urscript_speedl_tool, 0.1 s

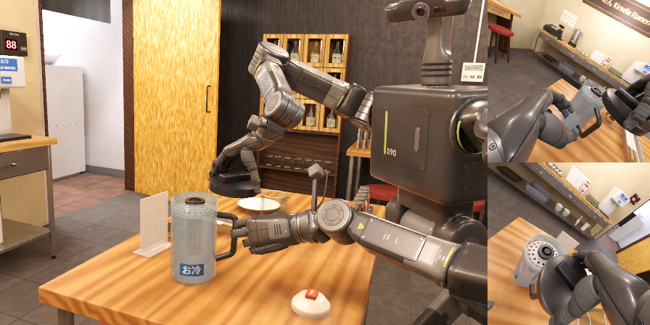R -10 252 977, -4 100 2, -85 -5 52, 96, tips 16 -16 121, 22 115 119, 4 113 123, -13 108 121, -28 103 103. L 28 319 852, -31 43 85, 94 -1 35, 30, tips 15 -24 124, 24 -69 125, 6 -69 125, -10 -40 66, -21 -39 60. Base. Camera 483, 1 20 98, 100 -4 0

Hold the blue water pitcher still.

speedl(in_tool([0.139, 0.150, 0.014, -0.05, 0.01, -0.60]), a=5) # right
rq_move(0) # right
set_thumb([0.000, 0.000, 0.000]) # right
set_index([0.000, 0.000, 0.000]) # right
set_middle([0.000, 0.000, 0.000]) # right
set_ring([0.000, 0.000, 0.000]) # right
set_little([0.000, 0.000, 0.000]) # right
speedl(in_tool([-0.027, 0.012, 0.214, -0.02, 0.39, 0.04]), a=5) # left
rq_move(176) # left
set_thumb([0.000, 0.000, 0.000]) # left
set_index([0.000, 0.000, 0.000]) # left
set_middle([0.000, 0.000, 0.000]) # left
set_ring([0.000, 0.000, 0.000]) # left
set_little([0.000, 0.000, 0.000]) # left
set_base([0.000, 0.000, 0.00])
